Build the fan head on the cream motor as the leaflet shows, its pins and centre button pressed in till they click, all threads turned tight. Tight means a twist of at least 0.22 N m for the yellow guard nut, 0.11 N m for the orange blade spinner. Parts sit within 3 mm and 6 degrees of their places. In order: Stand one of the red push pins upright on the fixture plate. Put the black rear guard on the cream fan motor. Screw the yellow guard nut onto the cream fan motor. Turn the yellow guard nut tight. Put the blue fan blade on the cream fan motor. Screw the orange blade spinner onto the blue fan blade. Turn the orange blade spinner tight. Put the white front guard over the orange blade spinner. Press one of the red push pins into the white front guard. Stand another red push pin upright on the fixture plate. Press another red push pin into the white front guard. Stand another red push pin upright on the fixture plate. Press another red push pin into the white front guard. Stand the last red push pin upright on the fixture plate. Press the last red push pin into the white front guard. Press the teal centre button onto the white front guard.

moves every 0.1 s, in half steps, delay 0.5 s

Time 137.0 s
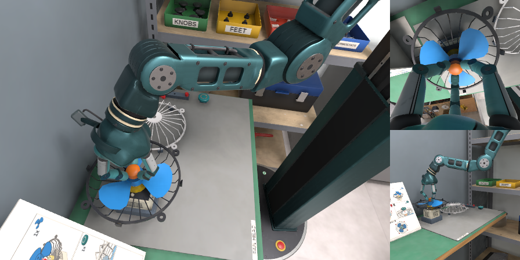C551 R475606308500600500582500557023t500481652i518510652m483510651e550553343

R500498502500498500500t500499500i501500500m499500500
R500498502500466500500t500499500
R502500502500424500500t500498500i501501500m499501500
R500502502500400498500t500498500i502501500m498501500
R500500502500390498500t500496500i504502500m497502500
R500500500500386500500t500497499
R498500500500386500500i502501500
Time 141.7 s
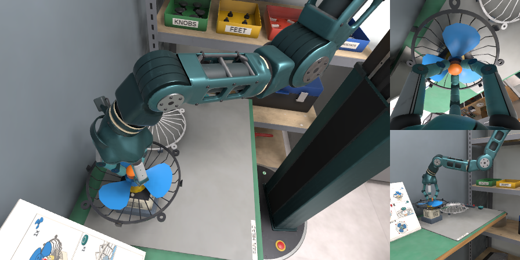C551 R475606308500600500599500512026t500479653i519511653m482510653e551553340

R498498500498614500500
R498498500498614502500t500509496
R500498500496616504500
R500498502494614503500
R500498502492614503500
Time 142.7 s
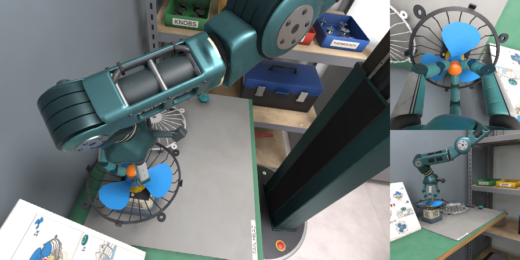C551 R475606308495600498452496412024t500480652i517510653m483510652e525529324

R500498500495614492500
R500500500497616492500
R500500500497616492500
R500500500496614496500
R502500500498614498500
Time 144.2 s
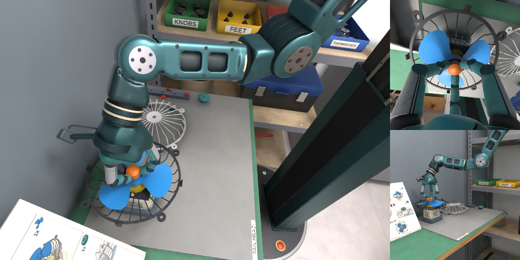C551 R475607308501600501554499584023t500479652i517510653m483510652e545551344

hold
hold
Rt500504498i495496497m504498498
R500498498498494500500t500501500i499499500m501500500
R500500500500458498500t500499500i501500500m499500500
R500500500500418498500t500498500i501500500m499501500
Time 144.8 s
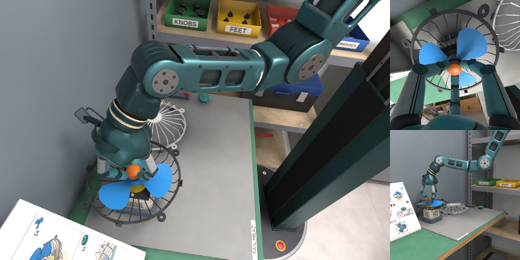C551 R475607308500600501584500554024t500479652i517510653m483510652e550554343

R500500500500396500500t500498499i501501499m498501499
R500500502500388500500t500498500i502501500m498501500
R498500502498386500500t500496500i505503500m496502500
R498500500498386500500
R498500502500386500500i502501499m497502500
R498498502500386500500
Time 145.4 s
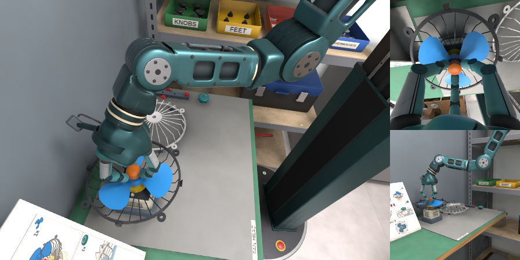C551 R475606308500600501563499578028t500477653i519511653m482511652e548552344

R500498500500386502500
R500498500502386504500
R502498500501388506500
R502498500501388508500
R502500500503386508500
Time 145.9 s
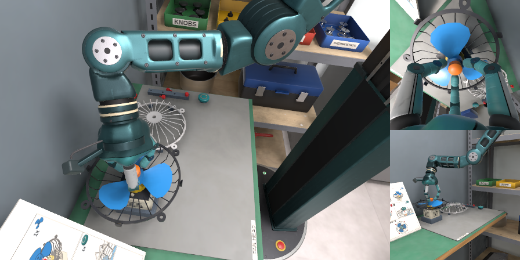C551 R475607308499600500463499593037t500473652i524514653m478513652e532543343

R500498498505386507500
R498498498508386505500
R498500498508386503500
R498500498510388501500
R498500498510386499500
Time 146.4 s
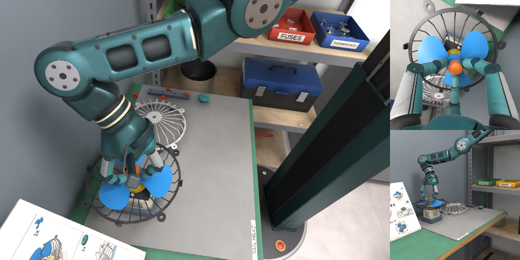C551 R475607309495600498401495513037t500473652i523513652m477513652e519527334

R498500498508386497500
R500502498506386497500
R500502500504386498500
R500502500502386500500
R500500500502386500500
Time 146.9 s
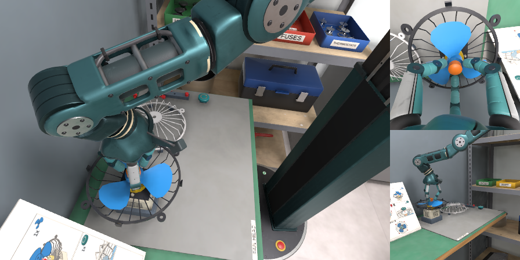C551 R475606308495600497441495420037t500473652i523513652m477513652e522525325

R502500500500386500500
R502500500500386500500
R500500500498386502500
R500500500498388502500
R500500502498392502500
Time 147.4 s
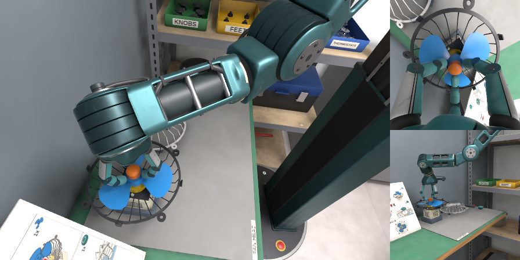C551 R475606308500600500542499409037t500473652i523513652m477513652e537541327

R500500502498424502500
R498500500498468502500
hold
hold
Rt500501500
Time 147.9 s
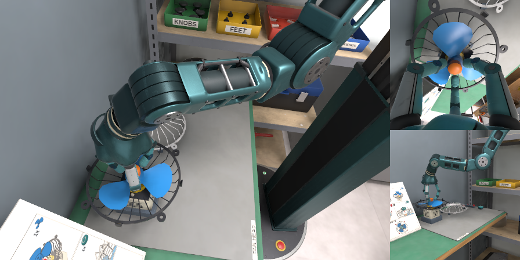C551 R475606308501600501600499492038t500473652i523513652m477513652e550552338

R502500502500502498500t500505500i496498500m503498500
hold
R500500500500500500500t500505500i496498500
Rt500505500i496498500m503498500
R500502500500508500500t500505500i496498500m503498500
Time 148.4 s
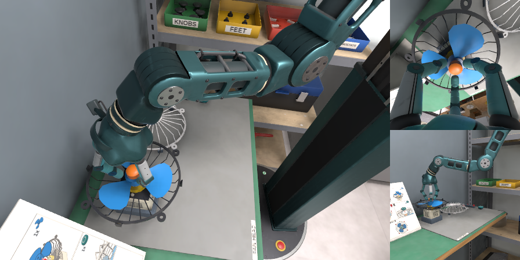C551 R475606308500600500596500527038t500473652i523513652m477513652e551553341

R502502500500546500500t500499500i501500500m503498501
R502500500500584498500m503498501
R502500500500606500500t500506498i495497498m503498499
R498500498502612500500t500511496i490494496m507496495
R498500498502614500500t500513495i486492494m511493493
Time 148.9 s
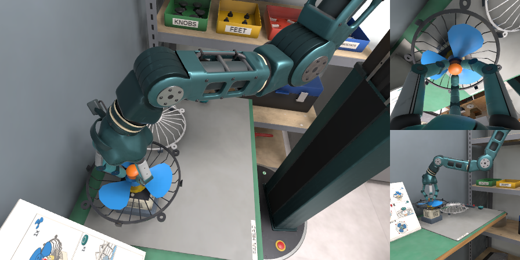C551 R475606308500600500597500526029t500478653i520511652m479512652e551553341

R498498500500614500500i488493494
R498498500500614502500
R498498500500614502500
R498498500498614502500
R498498502494614503500
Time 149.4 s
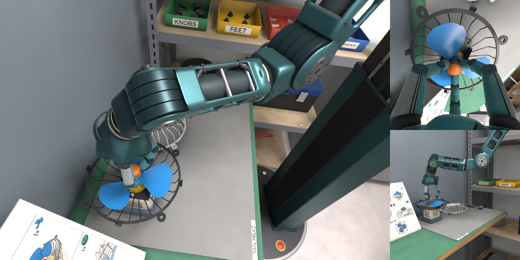C551 R475607308501600500589499454024t500479653i517510652m482510652e547550335

R500498502492614503500
R500498502492614503500
R500498502490614503500
R500498504490614501500
R500498502490616497500
